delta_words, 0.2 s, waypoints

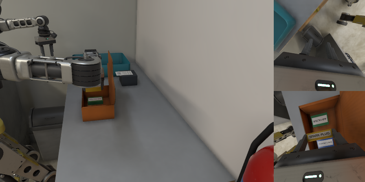R -216 436 933, -9 92 38, 97 0 23, 79. L -562 353 1234, 0 100 -1, -65 0 -76, 45. Base. Camera 562, 1 43 90, 100 -3 0

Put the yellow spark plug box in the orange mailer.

R down 3 away 5 tipaway 0 close 1 L right 0 B500500500
